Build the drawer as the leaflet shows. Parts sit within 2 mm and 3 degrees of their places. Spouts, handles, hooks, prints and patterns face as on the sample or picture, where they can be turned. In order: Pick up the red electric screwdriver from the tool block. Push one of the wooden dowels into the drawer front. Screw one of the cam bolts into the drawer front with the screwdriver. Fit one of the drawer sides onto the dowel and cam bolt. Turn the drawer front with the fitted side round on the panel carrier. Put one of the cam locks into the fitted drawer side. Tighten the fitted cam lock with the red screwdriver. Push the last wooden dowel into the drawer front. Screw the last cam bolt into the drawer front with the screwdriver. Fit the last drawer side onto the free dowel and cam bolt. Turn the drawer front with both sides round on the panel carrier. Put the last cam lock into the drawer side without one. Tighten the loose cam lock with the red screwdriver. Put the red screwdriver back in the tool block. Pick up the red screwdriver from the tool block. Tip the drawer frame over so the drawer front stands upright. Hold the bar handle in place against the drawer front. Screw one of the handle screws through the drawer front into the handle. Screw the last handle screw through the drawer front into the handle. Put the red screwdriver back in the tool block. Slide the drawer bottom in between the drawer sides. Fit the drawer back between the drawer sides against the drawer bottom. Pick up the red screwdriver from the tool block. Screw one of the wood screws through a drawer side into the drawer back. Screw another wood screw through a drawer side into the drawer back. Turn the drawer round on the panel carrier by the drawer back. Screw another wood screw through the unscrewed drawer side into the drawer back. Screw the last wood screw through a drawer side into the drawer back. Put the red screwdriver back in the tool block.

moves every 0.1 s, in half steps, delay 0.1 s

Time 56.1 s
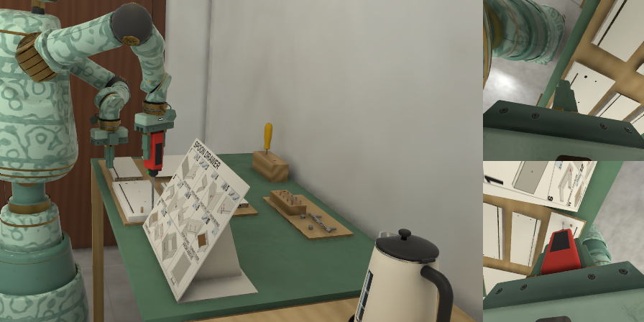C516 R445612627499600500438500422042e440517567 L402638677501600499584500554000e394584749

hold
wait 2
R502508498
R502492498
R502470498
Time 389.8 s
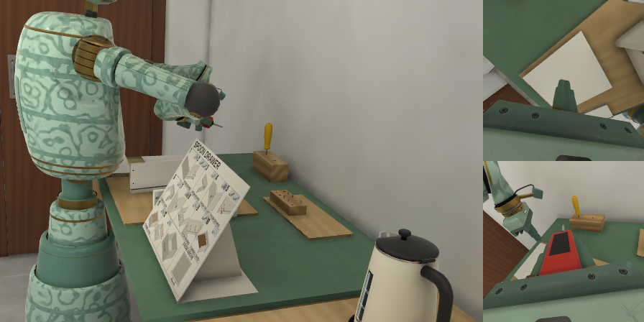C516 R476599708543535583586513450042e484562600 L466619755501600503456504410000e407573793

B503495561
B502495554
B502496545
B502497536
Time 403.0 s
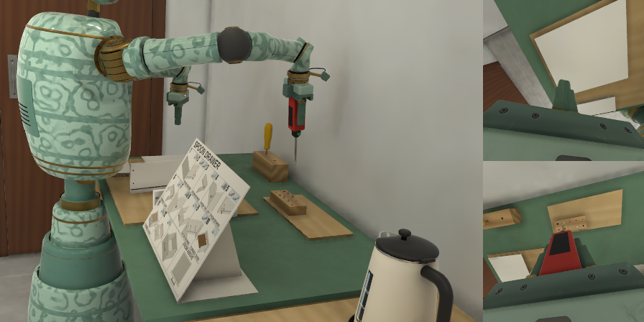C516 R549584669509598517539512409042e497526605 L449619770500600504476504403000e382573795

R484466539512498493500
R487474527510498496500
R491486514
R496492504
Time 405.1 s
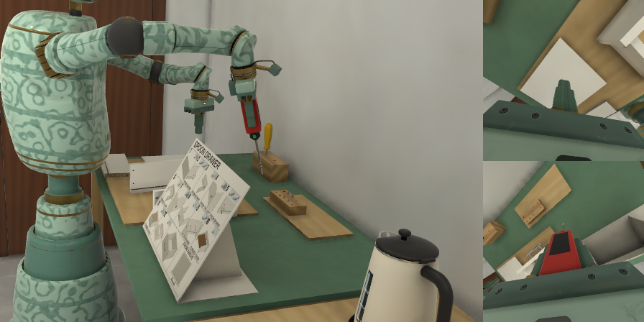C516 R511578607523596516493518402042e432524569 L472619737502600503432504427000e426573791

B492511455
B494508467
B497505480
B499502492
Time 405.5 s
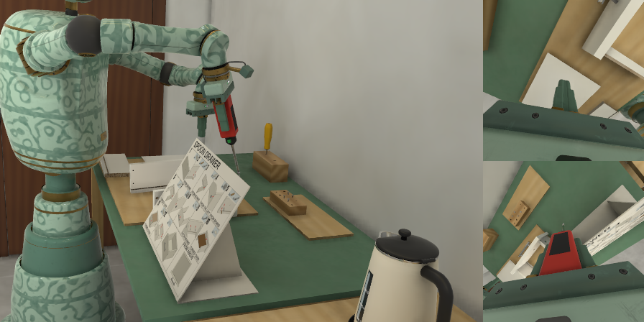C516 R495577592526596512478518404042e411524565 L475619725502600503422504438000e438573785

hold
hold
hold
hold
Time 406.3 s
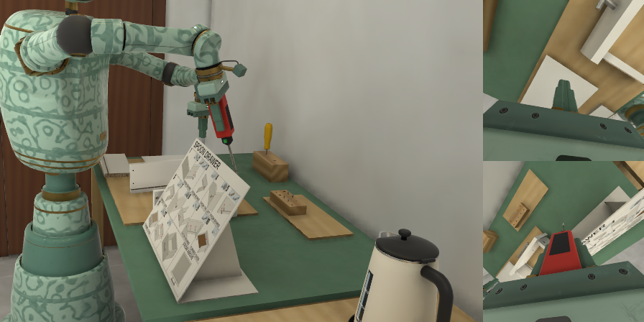C516 R494577591531594512480519404042e408525563 L476619724502600503425504434000e439573785

R491474532501490467500 L504496483500466500500
R496470548500488463500 L504496483500464500500
R498470562500488463500 L503496482499462498500
R497472574500488463500 L503496479499460498500
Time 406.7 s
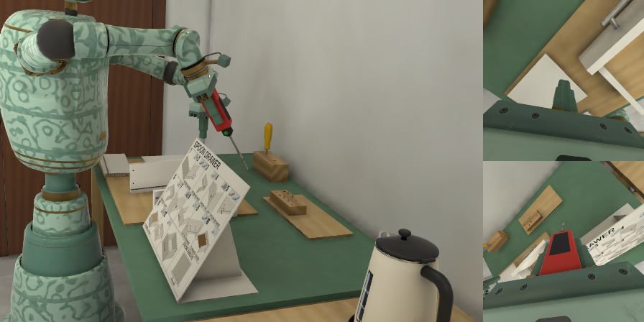C516 R493572599554583516495522403042e399528557 L477618720502600503446503416000e442571781

R495476586500488463500e496500498 L503496479499460498500
R492482592500488463500 L504496480499462498500
R484494598500486463500 L503498482500462500500
R477508599500486463500 L503496482500462500500
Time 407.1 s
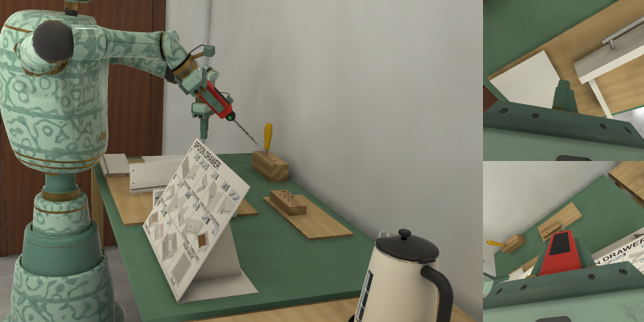C516 R492568615571568520507521403042e399528556 L477618716502600502470503405000e444569778

R469524596500488466500 L503496479500462497500
R461536592500488466500 L503496479500462497500
R453548583501490467500 L504496480499462498500
R447558570501490470500 L503496479499462498500
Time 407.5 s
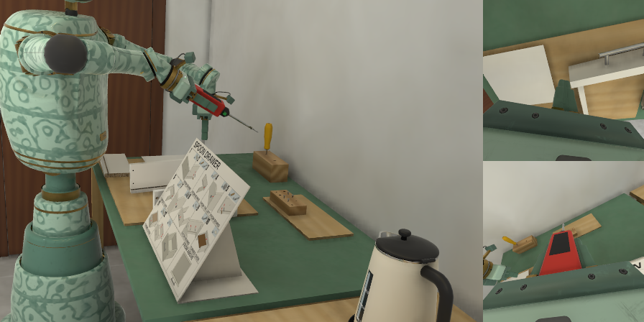C516 R484575638585545528522517404042e407540559 L478617711502600503502503400000e447567774

R443566560501490473500 L503496479499462498500
R440570549500492476500 L503496479499462498500
R437576544499492477500 L504496480499462498500
R436578536499492480500e500584524 L504496480500462500500
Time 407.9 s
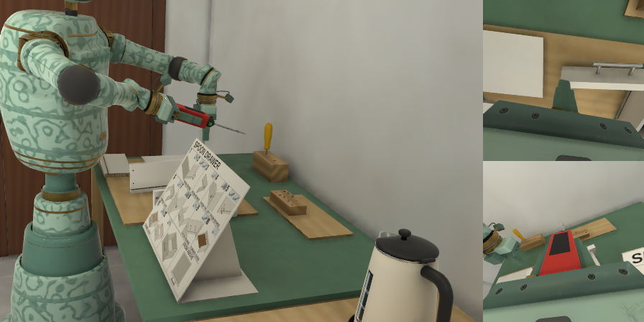C516 R474588649590530532530513405042e410555562 L479617707502600502527502404000e448565771

R435580529500494482500e494578524 L503496479500462500500
R436582524500494484500 L503496479499460498540
R435584519500494484500 L503498479499462498540
R435584516500494484500 L504496480499462498536
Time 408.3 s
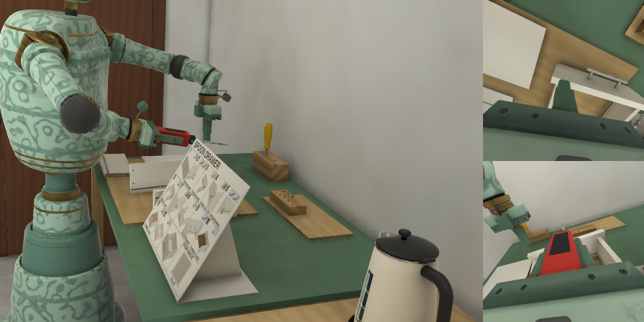C516 R459608656591517537536508407042e407577568 L480616702501600502557501418021e451563766

R435584514498494486500e478566527 L504496480499462498500e506498482
R434584512500496487500e478560530 L503496479499462498500
R436584508501496489500e472558529 L503498479499462498500
R440582507499496490500e469556532 L504496478499462498500
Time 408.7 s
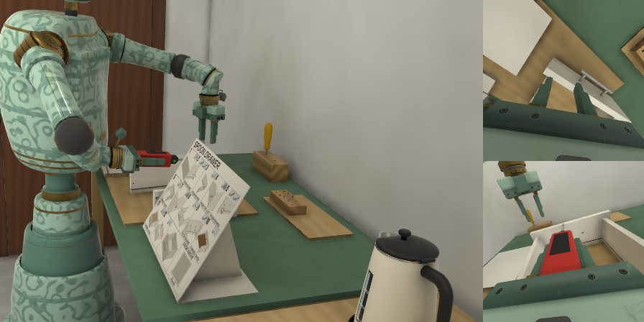C516 R445627659592507540539504408042e401590574 L482616697501600501578500437042e452561762

R459574511499496490500e479550534 L504496480500462500500
R483560517499496493500e490540538 L504496480500462500500
R509534519499498496500e505524530 L504498480499462498500
R524512516 L504496480499462498500
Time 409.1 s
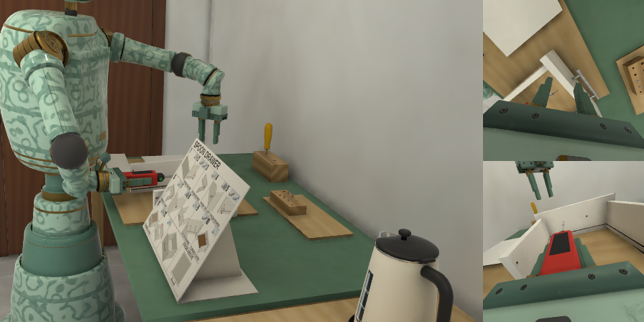C516 R438641661591501542542501409042e399598580 L482615693501600501591500458042e453560759

R519500510 L503496479499462498500
L503496479499462498500
R500498500 L503496479499462498500
L504496480499460498500
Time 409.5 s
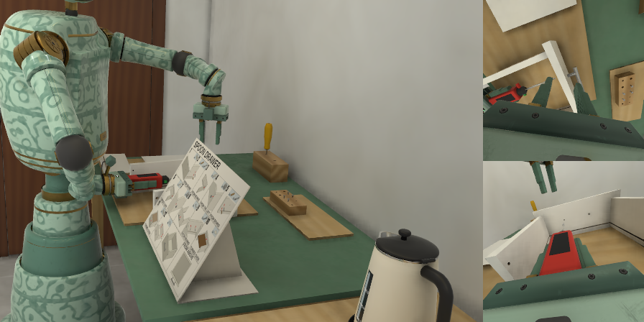C516 R441642663591501542542500409042e400599582 L484615688502600501599498490042e454557753

L504496480499462498500
L504496480500462500500
L503496479500462500500
L503498479499462498500
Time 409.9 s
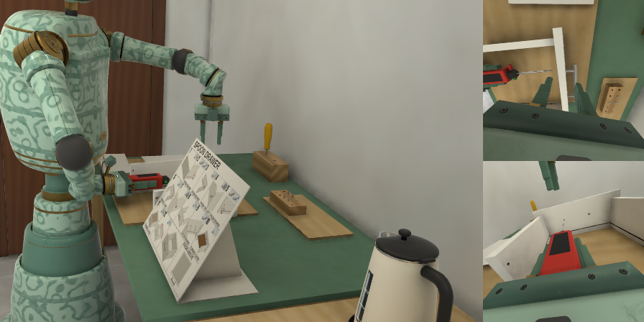C516 R442642663591501542542500409042e400599582 L485614684502600501598498519042e455555749

L504504483499468498500
L502514487499474498500
L501526492499484498500
L500532497500492500500
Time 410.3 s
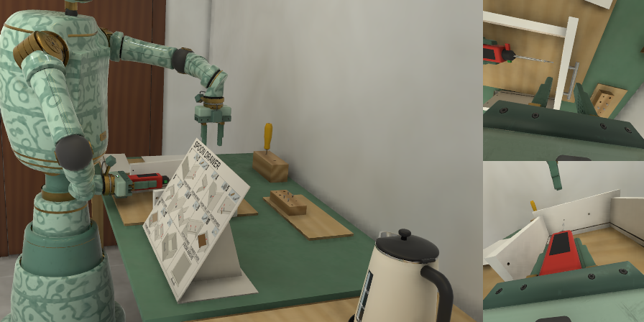C516 R442642663591501542542500409042e400599582 L486616681502600501592498539042e455555746

L500520500
hold
hold
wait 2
L498516501
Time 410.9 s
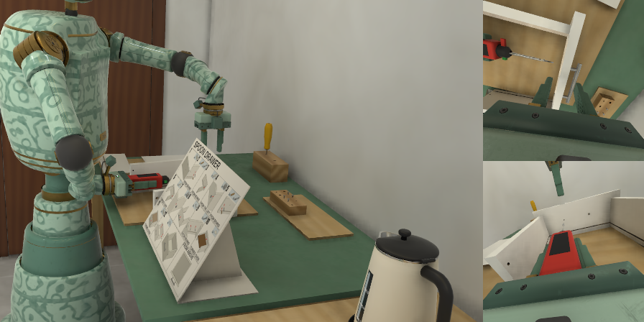C516 R442642663591501542542500409042e400599582 L486620680502600501591498542042e454558745

L498534501
L500544500
L500544500499502498500
L500540500
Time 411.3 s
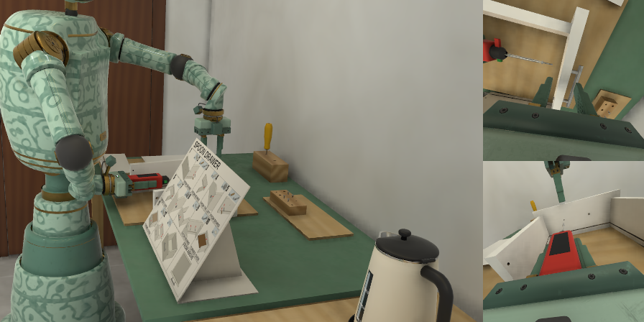C516 R442642663591501542542500409042e400599582 L486627680502600501591498542042e453563744

L498532501
L498516501
L500504500
hold
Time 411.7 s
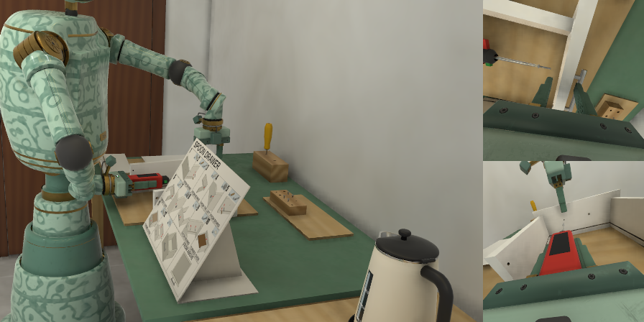C516 R442642663591501542542500409042e400599582 L486633680502600500591498541042e453565744

hold
L498498501502500499460
L498498501502500499460
L499500498500500500460
L499500498
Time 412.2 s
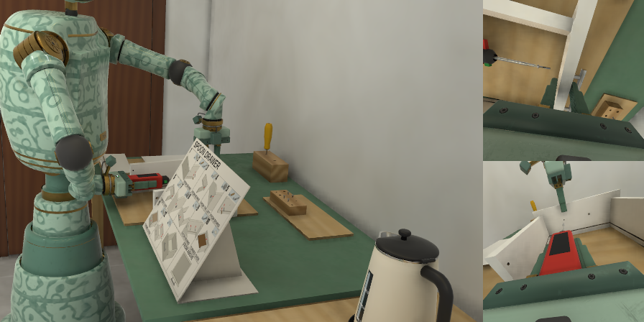C516 R442642663591501542542500409042e400599582 L486633681503600501591497541017e453565744

hold
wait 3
R508494501
R518492503
R521490503
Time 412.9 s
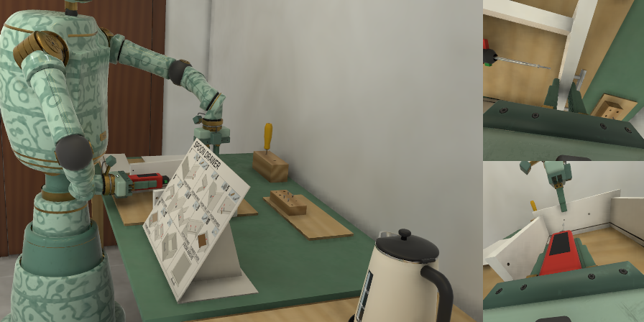C516 R443642663591501542542500409042e401598582 L486633681503600501591497541017e453565743

R518492503
R510494502
R503496500
hold
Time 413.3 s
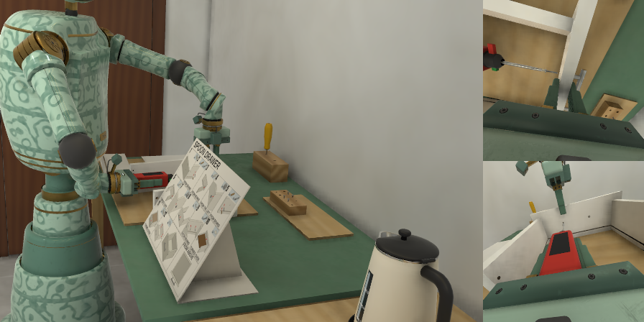C516 R446641664591501542542500409042e403598583 L486633681503600501591497541017e453565743

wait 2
R501498502
R504498502
R506498500
R504498502
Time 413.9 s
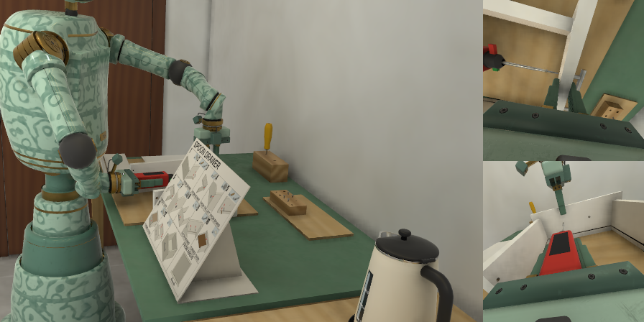C516 R446641664591501542542500409042e403598583 L486633681503600501591497541017e453565743

R504498502
R505498503
R505498503
R505498503
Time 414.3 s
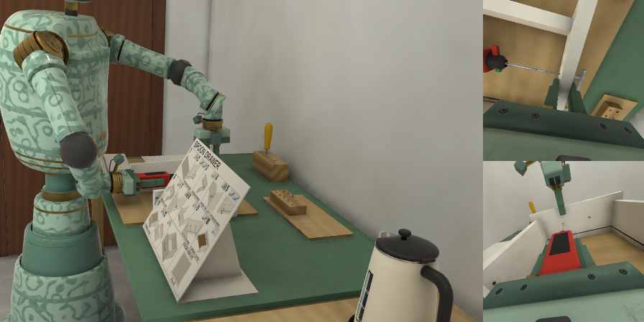C516 R448641664591501542542500409042e403598583 L486633681503600501591497541017e453565743

R505498503
R507498502
R508498503
R508498503
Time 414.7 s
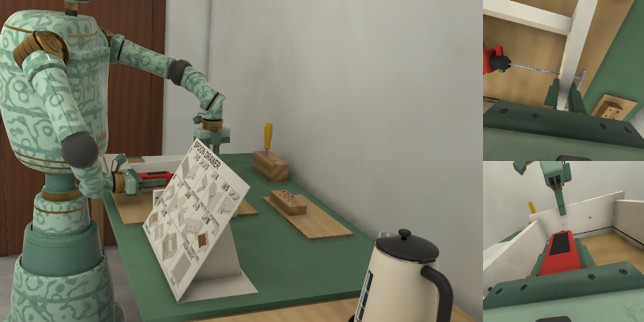C516 R449641665591501542542500409042e404598584 L486633681503600501591497541017e453565743

R507498505
R505498503
R507498502
R508498503
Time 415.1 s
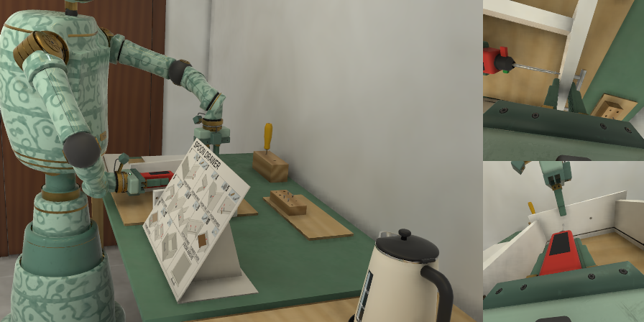C516 R451641666591501542542500409042e405598585 L486633681503600501591497541017e453565743

R508498503
R500498500
hold
hold
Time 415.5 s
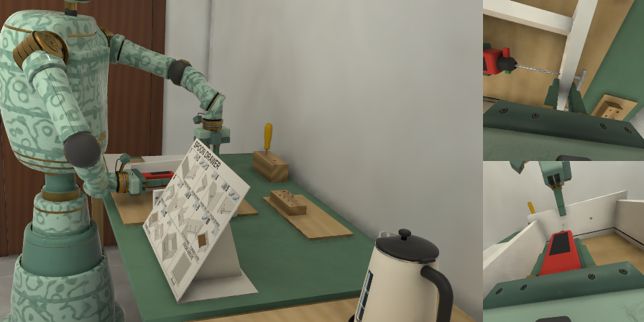C516 R452641666591501542542500409042e405597585 L486633681503600501591497541017e453565743

hold
hold
hold
hold
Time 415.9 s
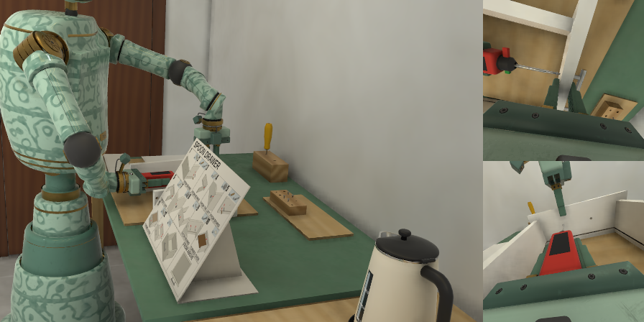C516 R452641666591501542542500409042e405598585 L486633681503600501591497541017e453565743

R501498502 L496500498
hold
R504498502 L492500497
R505498503
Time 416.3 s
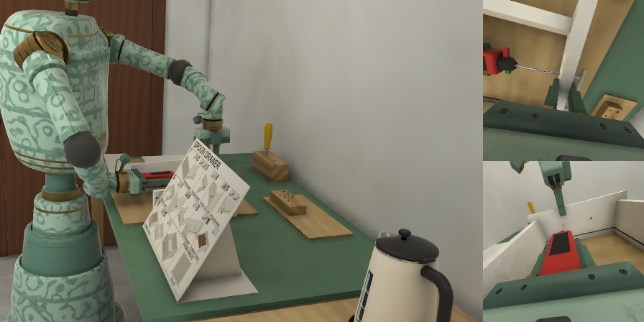C516 R452641666591501542542500409042e405598585 L486633681503600501591497542017e453565744

R505496503 L490500495
hold
R507496502
R507496502500502497500
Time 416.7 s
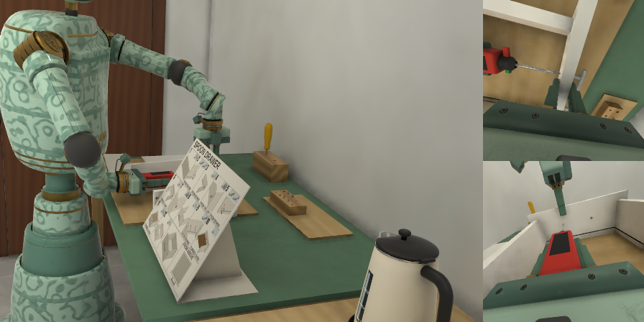C516 R452641666591501542542500409042e405598585 L486633681503600501591497542017e453565743

hold
hold
hold
R507496502
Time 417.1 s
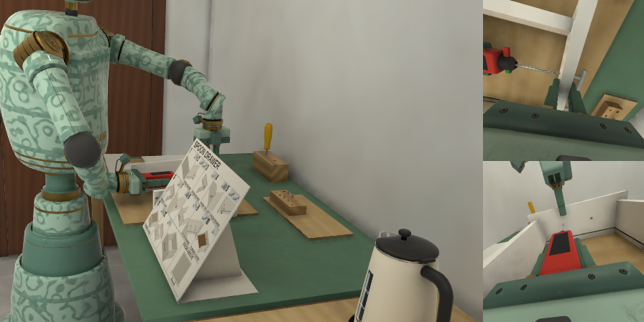C516 R452641666591501542542500409042e405598585 L486633681503600501591497542017e453565743

hold
hold
hold
hold
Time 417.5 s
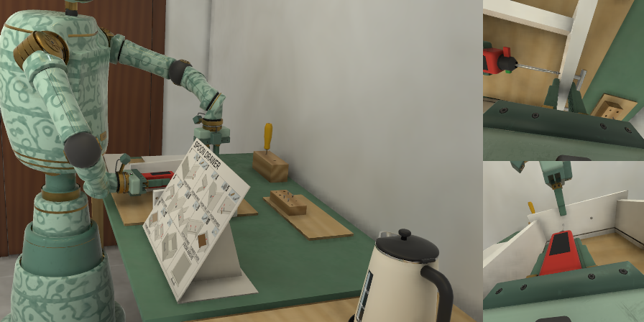C516 R452641666591501542542500409042e405598585 L486633680503600501591497542017e453565743

hold
hold
hold
hold
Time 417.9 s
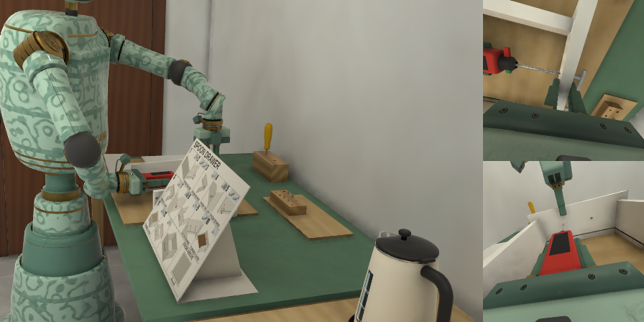C516 R452641666591501542542500409042e405598585 L486633680503600501591497542017e453565743

hold
hold
hold
hold
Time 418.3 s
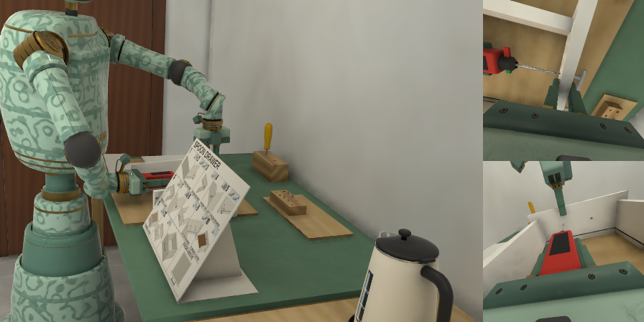C516 R452641666591501542542500409042e405598585 L486633680503600501591497542017e453565743

hold
hold
hold
hold
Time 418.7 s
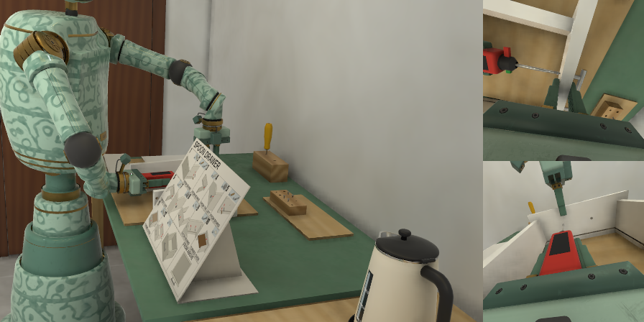C516 R452641666591501542542500409042e405598585 L486633680503600501591497542017e453565743

hold
hold
hold
hold
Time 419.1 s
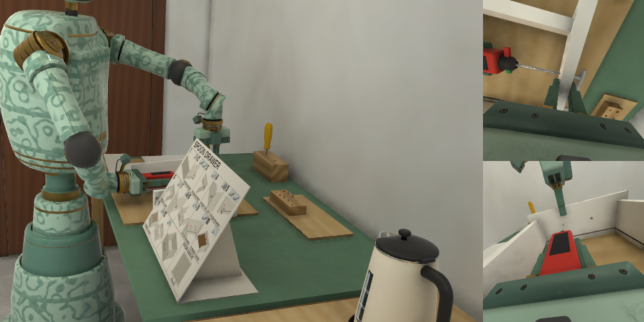C516 R452641666591501542542500409042e405598585 L486633680503600501591497542017e453565743

R507496502 L489500496
hold
R508496503 L488500495
hold
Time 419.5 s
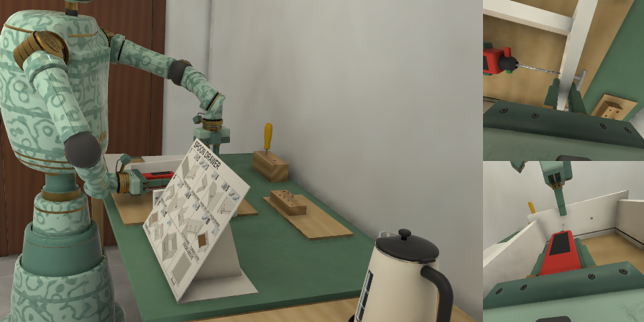C516 R452641666590501543543500410042e405598585 L486633680503600501591497542017e453565744

hold
hold
hold
hold
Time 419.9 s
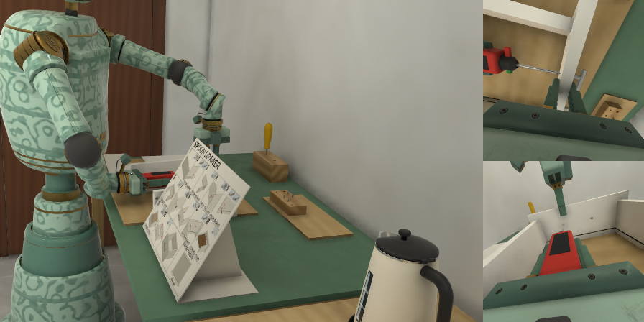C516 R452641667591500542542500409042e405598585 L486633680503600501591497542017e453565743

hold
hold
hold
hold
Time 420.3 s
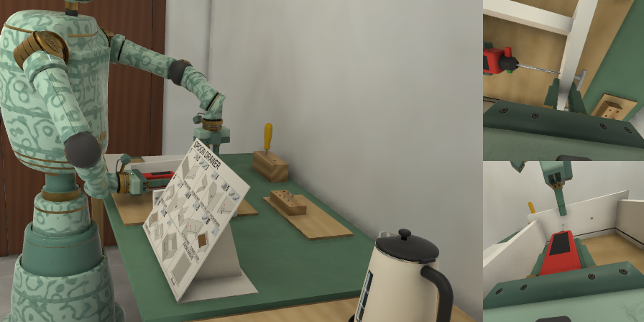C516 R452641667591500542542500409042e405598585 L486633680503600501591497542017e453565743

hold
hold
hold
hold
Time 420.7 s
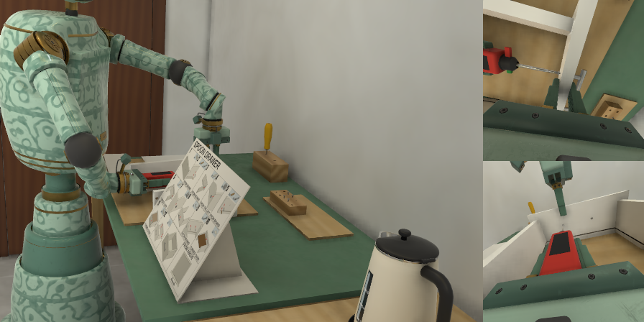C516 R452641667591501542542500409042e405598585 L486633680503600501591497542017e453565743

hold
hold
hold
hold
